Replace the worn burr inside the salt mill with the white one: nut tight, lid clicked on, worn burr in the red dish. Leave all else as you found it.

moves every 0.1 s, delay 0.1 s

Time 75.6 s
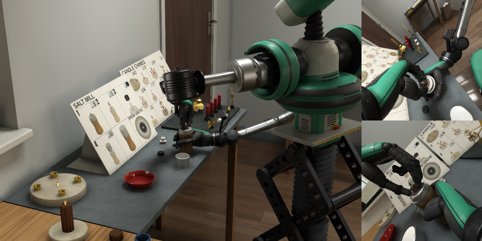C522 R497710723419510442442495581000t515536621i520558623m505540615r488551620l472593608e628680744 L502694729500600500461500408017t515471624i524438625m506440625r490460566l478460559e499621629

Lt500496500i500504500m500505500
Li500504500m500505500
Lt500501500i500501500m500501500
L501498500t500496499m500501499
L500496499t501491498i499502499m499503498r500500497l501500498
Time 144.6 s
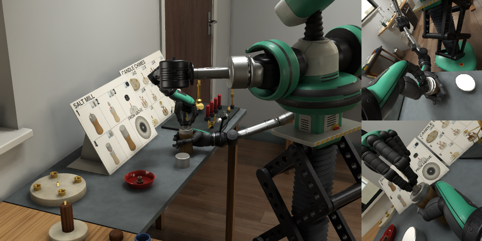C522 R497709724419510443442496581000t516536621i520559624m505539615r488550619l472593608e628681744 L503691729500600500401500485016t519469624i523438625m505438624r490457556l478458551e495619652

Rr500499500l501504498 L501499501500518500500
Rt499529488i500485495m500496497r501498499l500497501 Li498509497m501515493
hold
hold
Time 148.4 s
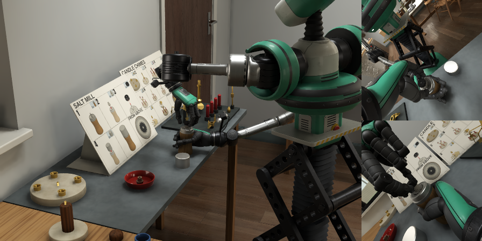C522 R497710723419510442441496581000t516536621i522558623m505539615r488551620l472590609e628681744 L503691729499600500409500542038t515481625i524430625m506427626r490460563l479461559e496619667

Ri499487496m500498498l501500500 L501499499501455500500t500497500r500500502
L501501498501455500500t500498500e500499458
L500499499500454500500m500501500
L500499499500454500500
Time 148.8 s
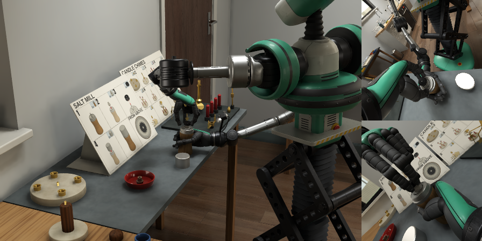C522 R497710723419510442441495581000t515536621i522558623m505540615r488551620l472590609e627680744 L503691729499600500403499477034t515478625i524430625m506428626r490460566l479461559e495618651

L501499499501454500500
L501500499501456500500
L501500499501462500500
L501499500501470500500
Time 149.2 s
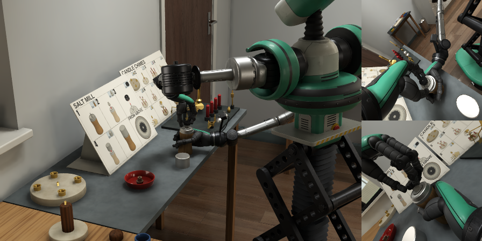C522 R497710723419510442441495581000t515536621i522558623m505540615r488551620l472590609e627680744 L503691729500600499438499422033t515477625i524429625m506429626r490460566l479461559e498618634

L500499500501483500500
L500499500500494500500
Li500501500
hold
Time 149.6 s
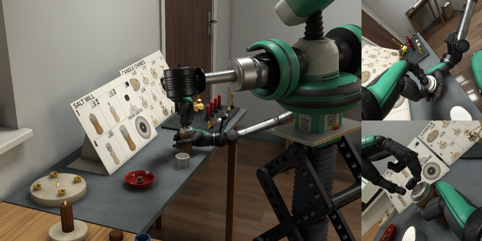C522 R497710723419510442442495581000t515536621i522558623m505540615r488551620l472590609e627680744 L503691729500600500463500407033t515477625i524429625m506429626r490460566l479461559e500618629

Li500502500
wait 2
Rm500498500l501501500 L501500500500501500500t500494500i500501500m500506500
L501500500500502500500
L502500500500503500500t500495500i499500500m500506500
L502500501500503500500t500495500m500506500
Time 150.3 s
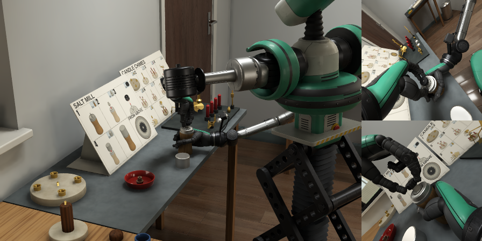C522 R497710723419510442442495581000t515536621i522558623m505540615r488551620l473591609e627680744 L503691729500600500462500408028t515474625i524429626m506432626r490460566l479461559e499618629

Ri498485495 L502500501500504500500t500495500m500501500
L501499500500506500500t500495500m500499499
L501499499500509500500t500494498i500504499m500505498r500500499
Ri500487496 L501499500500513500500t501484494i500510498m500513495r500500497l500500498e497497508
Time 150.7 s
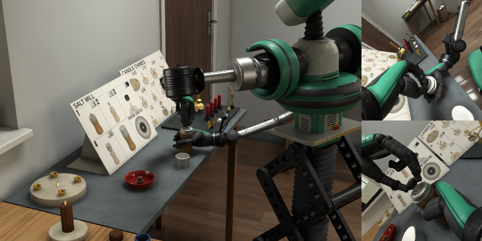C522 R497710723419510442442495581000t515536621i520558623m505540615r488551620l472591609e627680744 L503691729500600500455500411022t515469625i523429626m506435626r490460566l479461559e499618630

Ri500486495m500498498 L501500500500515500500t503474489i499515496m499518493l501500497
L501500500500517500500t502471488i498515496m499517493r500500497
L502500499500521499500t501471487i498514496r500500497l501499498
L501499499500524499500t499471487r500500497l500500498
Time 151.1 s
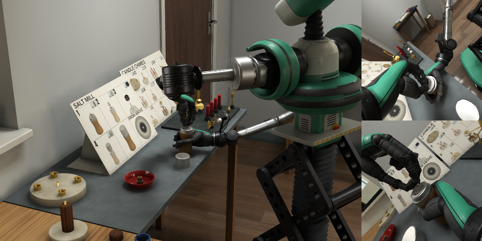C522 R497710723419510443442495581000t515536621i520557623m505540615r488551620l472591609e628680744 L503691729500600500438500422017t518467624i523432625m505439625r490460563l479461557e498618634

Ri500488496m500498499 L502499499500517500500r500500497l500500498
Lt497472488i499515496m501513494r500500497l500500498
Li498516495l500499498
Li498516495r500499498l500499498
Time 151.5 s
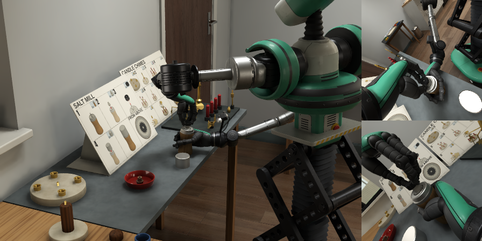C522 R497710723418510443442494582000t515536621i520556622m505540615r488551620l473591609e628680744 L503691730499600501422500438013t515465623i523432625m505442624r490460559l479460554e496618639

hold
hold
L502500499499514500500t502474488m500510495r499499499l500499499e497497514
L502500498499526500500
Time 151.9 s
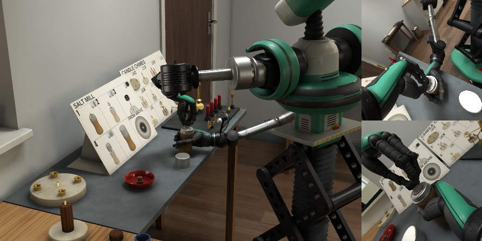C522 R497709723418510443443494582000t515536621i520556622m505540615r488551620l473591609e628680744 L503691729499600500420500439013t514465623i523432625m506442624r490459557l478459552e496618639

Ri500489497r501496498l501502499 L502500498499520499500
Lt501474489i499517495m500508496r500499499
hold
L502499497500501500500
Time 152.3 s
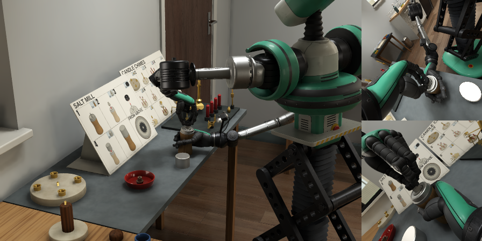C522 R497710723418510444443493582000t515536621i520557623m505540615r488551619l474592608e628681743 L503691730500600500409500458012t517465623i523431625m506444624r490458556l478458551e495618646

Ri500488496r500498499l499501500
Lt499474488i498518494m500505497
hold
Rm500499499l500502499
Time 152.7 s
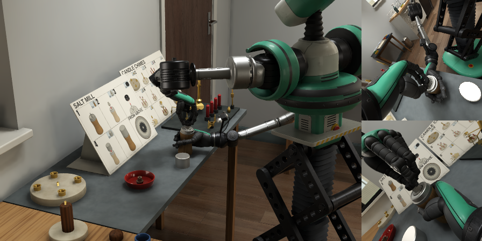C522 R497710723418510444443494582000t515536621i521557623m505540615r488552619l473593608e628681743 L503691730500600501409500459012t517465623i523431625m505445623r490458556l478458551e495618646

Lt498480492i499514496m500503499
Lt499493498i500505499m500501500
Lt500501500i500499500m500499500
Lt500501500i500499500m500499500
Lt500501500i500498500m500498500
Lt500501500i500498500m500497500
Lt499507500i500495500m501490501r500501501l500501501
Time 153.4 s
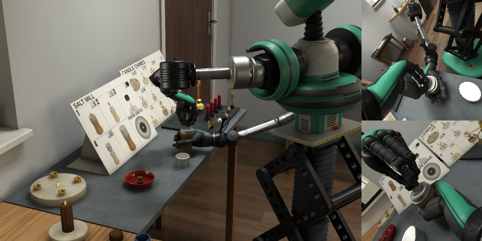C522 R497710723418510443443494582000t515537621i521557623m505540615r488552619l473594607e628681743 L503691730500600501409500459016t517467624i523429626m505444623r490458556l478458551e495618646

Rt501527489i499489497l499501500 Lt498515500i500490500m501479501r500503503l500500503
Lt498518500i500486500m502472501r500501506l500501503
Lt499518501i500484500m502471500r500501504l501503504
Ri499487496l499502499 Lt500517501i500483500m501482501r500500503l501502504
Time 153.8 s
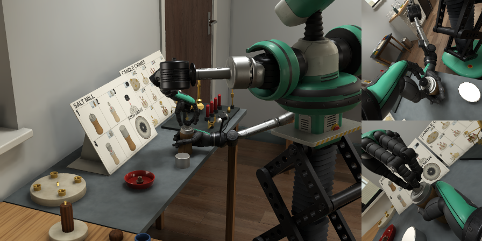C522 R497709723418510443442495581000t515537621i521558623m505540615r488552619l472595607e628681744 L504691729500600500409500459045t516481624i523418626m506424624r490460560l478459554e495618646

Lt500514500i500487500m500491501r500500502l501501503
Ri499485495m500496498r500496498l500499500 Li500495500r500500502
Rl501490503 Li500501499r500500502l500500502
Li500504500r500500502
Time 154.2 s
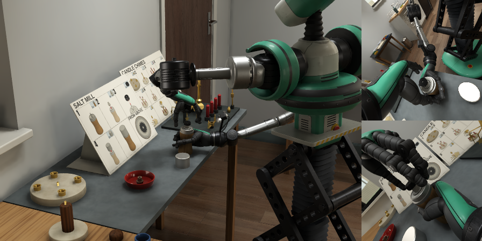C522 R497710723419510442442495581000t515537621i521558624m505540615r488551619l472596606e628681744 L504691729500600500409500459081t515499625i523401626m507406625r490460563l479461558e495618646

Rt500527488i499485494l500492502 Li500503500r500500502
hold
hold
Ri500488496m500496497l500498500 L501498500
L500492500
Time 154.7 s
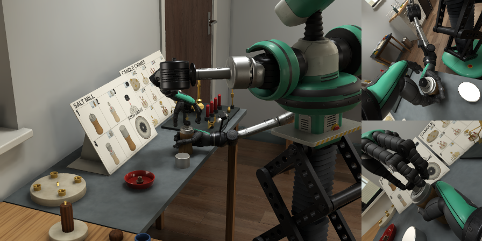C522 R497710723419510442442495581000t515537621i520556622m505539615r488550618l472585609e628681744 L504691729500600500409500459080t515500624i523405626m507406625r490460566l478461559e495618646

L500485498
L499477489502498501500
L498471479504497502500
L496474466506496502500
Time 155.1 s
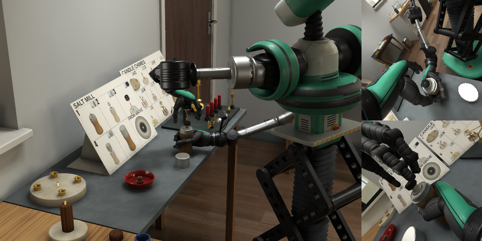C522 R497710724419510442442496581000t515537621i521556622m505539615r488550618l472583609e628681744 L504685728499600501409500458080t515500624i523405626m507406625r490460566l478461559e496617642

L495482455508495502500
L495491451509494502500
L495500454508494503500
L497520469508494503500
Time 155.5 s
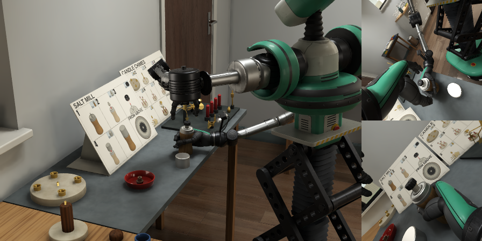C522 R497710723419510442442495581000t515537621i521556622m505539615r488550618l472583609e628680744 L501677711495599513413502452080t515500624i523405626m507406625r490460566l478461559e505618618

L500539486508495503500
L501549497508495503500
Ri499489497m500497498r501498500 L501549500508495503500
L501542499507495502500e502505500
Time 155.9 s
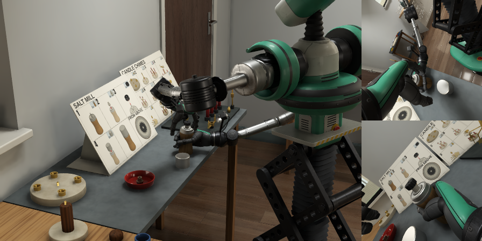C522 R497709723419510442442495581000t515537621i521556622m505539615r488550618l472583609e628681744 L501688702490597523416504446080t515500624i523405626m507406625r490460566l478461559e512620607

L501532499505496502500
Ri500486495m500497497r500497498l500498500 L501517499
hold
hold
